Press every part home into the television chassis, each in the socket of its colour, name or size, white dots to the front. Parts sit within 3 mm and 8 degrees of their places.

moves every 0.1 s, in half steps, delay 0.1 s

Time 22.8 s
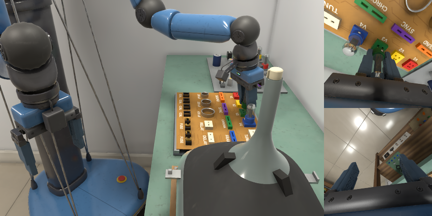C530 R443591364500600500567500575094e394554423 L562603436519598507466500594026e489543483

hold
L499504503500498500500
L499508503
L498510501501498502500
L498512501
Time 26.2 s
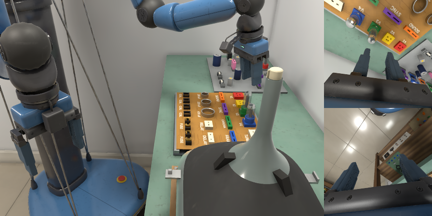C530 R443591364500600501567500575094e394554423 L565585445519598508464500593037e490544485

L540488601501496497500
L540492602503494497500
L540496601502494495500
L540498601502496495500
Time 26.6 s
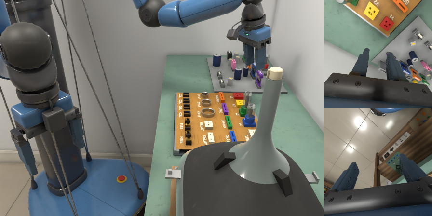C530 R443591364500600500567500575094e394554423 L573583467521597509460500592040e491545493

L539498603503496497500
L539498603503494497500
L540500602503494497500
L540502601503494497500
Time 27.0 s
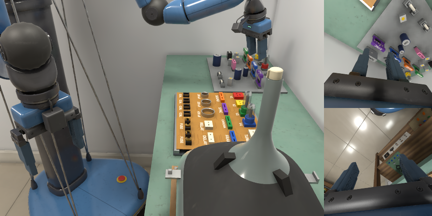C530 R443591364500600500567500575094e394554423 L582583490523597511457500590040e493546500

L540502601502494495500
L540502601502494495500
L538504601503494497500
L540502602503494497500
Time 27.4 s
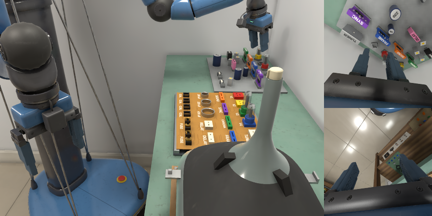C530 R443591364500600500567500575094e394554423 L591584512525596513453500588040e497544507

L540504602503494497500
L540506602503494497500
L538508601503496497500
L538508601502496495500
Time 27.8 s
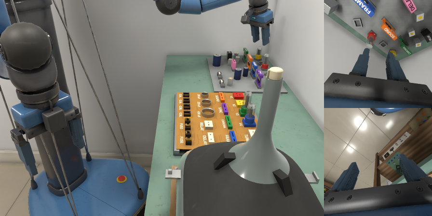C530 R443591364500600500567500575094e394554423 L600585535527595516450500586040e504540515

L537512595502496495500
L533516586503496497500
L526520565
L516520539
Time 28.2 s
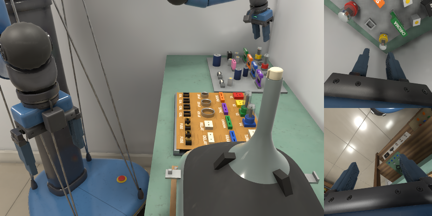C530 R443591364500600500567500575094e394554423 L608588555529594518447500585040e512533524

L508514516
L502506504
hold
hold
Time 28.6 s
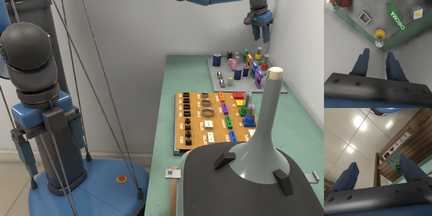C530 R443591364500600500567500575094e394554423 L609591559529594518447500585040e515530527

hold
L500512500500502500500
L500528500500504500500
L498540501500504500500
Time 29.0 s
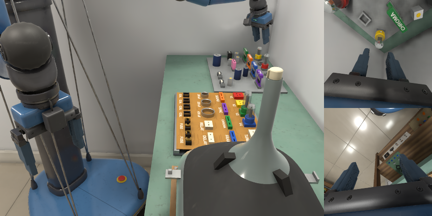C530 R443591364500600500567500575094e394554423 L609593559529594518448500585040e515530527

L498546501
L500550500
L500550500
L500542500
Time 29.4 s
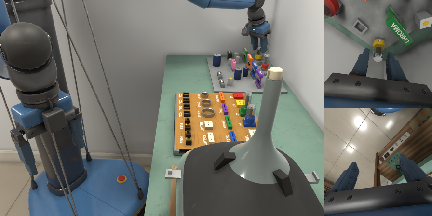C530 R443591364500600500567500575094e394554423 L609604559529594517449500586040e517528527

L500530500
L500516500
hold
hold
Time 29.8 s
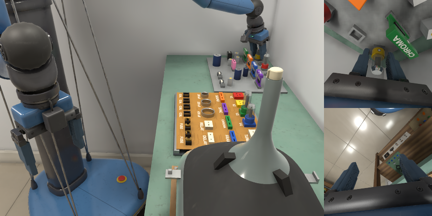C530 R443591364500600500567500575094e394554423 L609610559529594517449500586040e520525528

L499498498500500500460
hold
L500500500
hold
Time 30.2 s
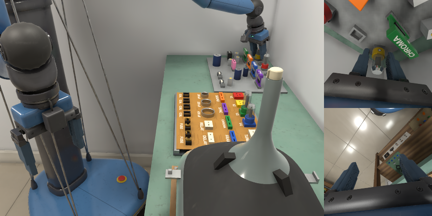C530 R443591364500600500567500575094e394554423 L609609559529594517449500586040e520525528

hold
hold
L500498500
L500488500
L499476498
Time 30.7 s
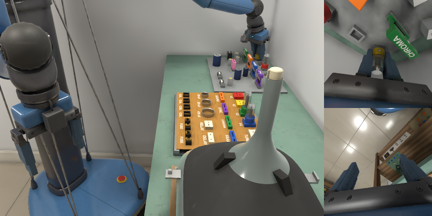C530 R443591364500600500567500575094e394554423 L609609559529594517449500586025e520525528

L495460489500502500500
L488448475500504500500
L477448449500506500500
L467456423500510500500
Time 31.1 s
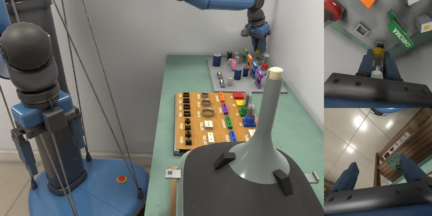C530 R443591364500600500567500575094e394554423 L608601556530594517450500587025e515531526

L460468408500512500500
L458480403500514500500
L459488402500516500500
L459494402500516500500
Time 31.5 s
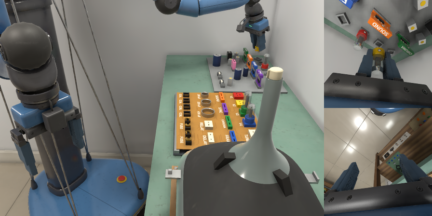C530 R443591364500600500567500575094e394554423 L601594540531594515457500590025e502541517

L457498401499516503500
L457500401499518503500
L459502400500518500500
L459504400500516500500
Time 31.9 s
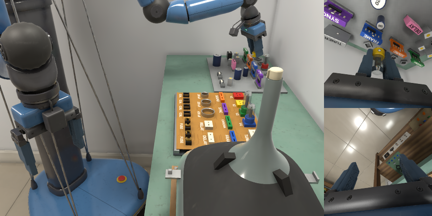C530 R443591364500600500567500575094e394554423 L591593516533594510470500595025e492547510

L459504400498516501500
L459506400498518501500
L459506400500518500500
L457508401500518500500
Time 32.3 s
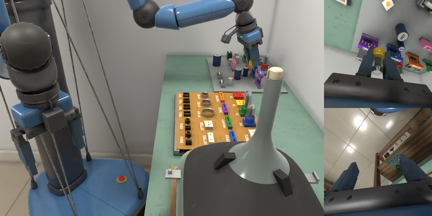C530 R443591364500600500567500575094e394554423 L581594494534594506482500598025e484549505

L458508403498516501500
L458510403498516501500
L459512402498516501500
L460516404500514500500
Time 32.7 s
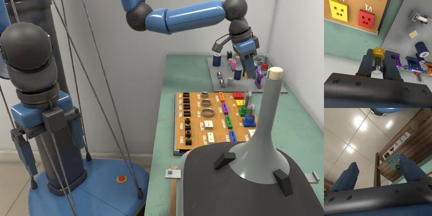C530 R443591364500600500567500575094e394554423 L572595472534594502495500600025e479551501

L463520414500512500500
L469522428498510501500
L481524454
L491522480
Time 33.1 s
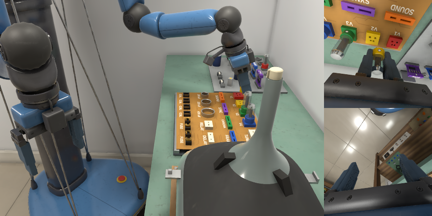C530 R443591364500600500567500575094e394554423 L564600453534594499504500600025e477550497

L497514495499502498500
hold
hold
hold
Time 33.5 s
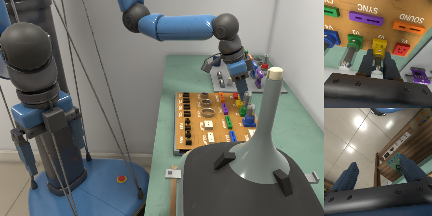C530 R443591364500600500567500575094e394554423 L563603450535594498506500600025e476551496

hold
L500502500
L497506499501498502500
L497510499
L498512501
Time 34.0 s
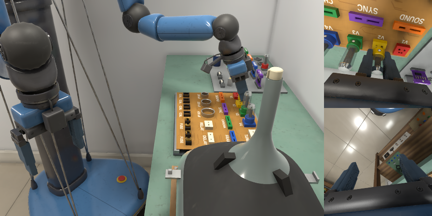C530 R443591364500600500567500575094e394554423 L563604450534594498506500600025e477550496

L496516502
L493524503
L489534505
L486542508
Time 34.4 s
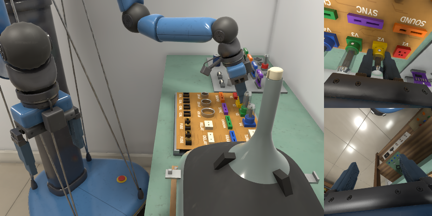C530 R443591364500600500567500575094e394554423 L562605450535594498505500600025e476550496

L486540508
hold
hold
L491522504
L495510503
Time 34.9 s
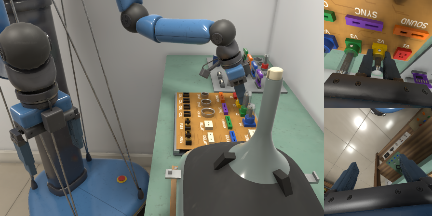C530 R442591364500600500567499575094e394554424 L562607450537593497506500600025e475551497

L496502502
L497496499
hold
hold
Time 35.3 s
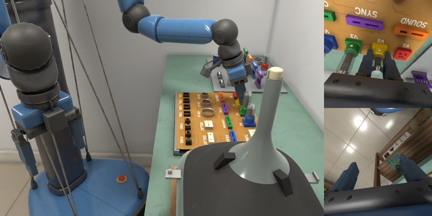C530 R443591364500600500567500575094e394554423 L563607450535594498506500600025e476551496

L498496501498498501511
hold
hold
hold
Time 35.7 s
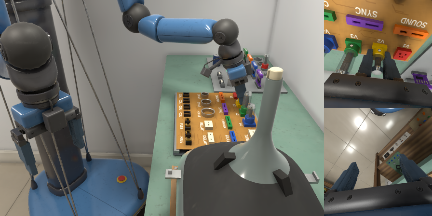C530 R443591364500600500567500575094e394554423 L563607450534594498506500600027e476551496

L498496501500500500500
L500486500
L500472500
L500450500
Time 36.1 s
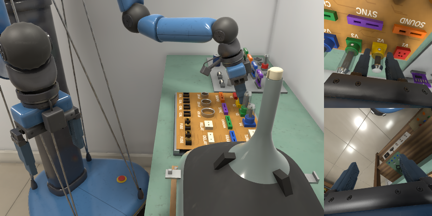C530 R443591364500600500567500575094e394554423 L562605450534594498505500600036e476551496

L500430500
L502428504
L507440510
L519456533501500502500
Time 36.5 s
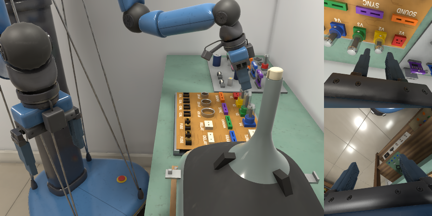C530 R443591364500600500567500575094e394554423 L562592450534594498505500600036e477550496

L534470559502500504503
L545484578500500504500
L552490589500500504500
L551494593502502504500
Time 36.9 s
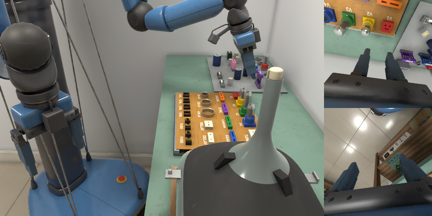C530 R443591364500600501567500575094e394554423 L569585462532595498506500600036e481550498

L551496593503502505500
L551498593501500506500
L553500592500500504500
L551502593500502504500
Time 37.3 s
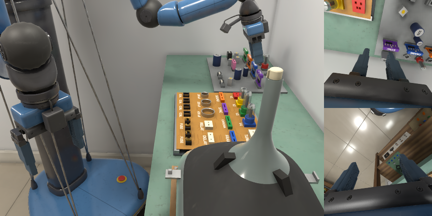C530 R443591364500600500567500575094e394554423 L581584482528596498507500600039e489547502

L551502593503502505500
L551504593503500505500
L551506591500500504500
L551508591500500504500
